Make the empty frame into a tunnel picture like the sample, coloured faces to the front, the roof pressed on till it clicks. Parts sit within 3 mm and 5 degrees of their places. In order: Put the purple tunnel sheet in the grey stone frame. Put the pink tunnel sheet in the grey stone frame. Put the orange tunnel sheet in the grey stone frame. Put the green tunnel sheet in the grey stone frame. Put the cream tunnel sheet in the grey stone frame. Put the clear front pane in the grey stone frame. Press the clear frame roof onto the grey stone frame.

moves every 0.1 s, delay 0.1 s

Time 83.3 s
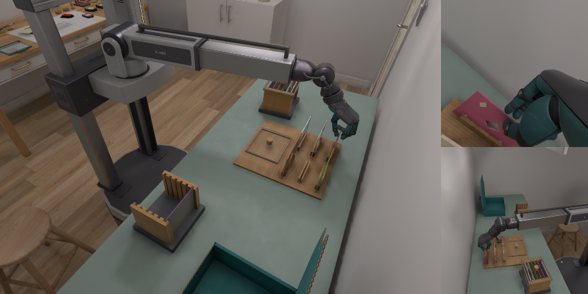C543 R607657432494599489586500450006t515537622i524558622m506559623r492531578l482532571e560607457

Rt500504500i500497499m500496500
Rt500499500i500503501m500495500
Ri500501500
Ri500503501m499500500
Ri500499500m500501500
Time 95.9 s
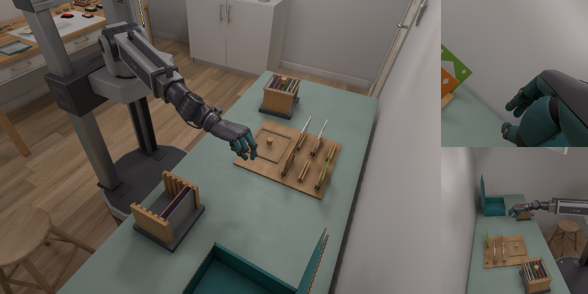C543 R526643396539584463574447459016t515532622i523564623m506563623r492532578l481532571e471613442

R552498525511500518500
R553499526513501520500
R554502527513501521500
R549506524512500519500
R538512518509500515500
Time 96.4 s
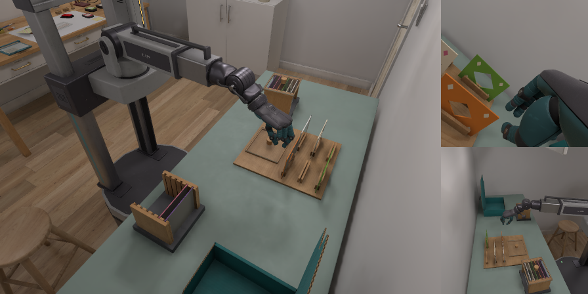C543 R555645412504599483586488450016t515532622i523564623m506563623r492532578l481532571e507599445

R525515512507500511500
R513514506
R505511502
hold
hold
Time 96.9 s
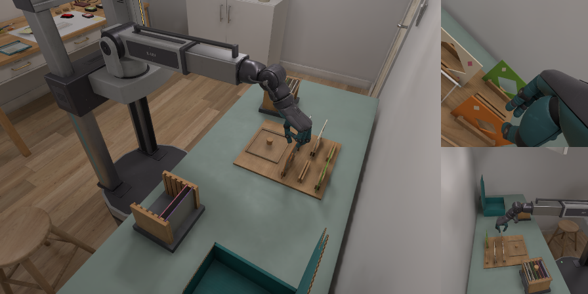C543 R561651415494599489586500450016t515532622i523564623m506563623r492532578l481532571e517601445

hold
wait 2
R499500499
R499500498
hold
hold
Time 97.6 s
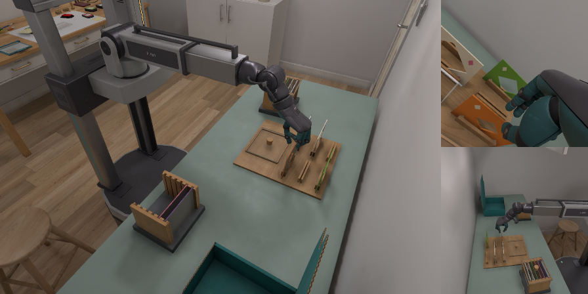C543 R561651415494599489587500450016t515532622i523564623m506563623r492532578l481532571e517601444

hold
R502504499
R503508498
R503511498500499501500
R501511499
R500507499500500500500
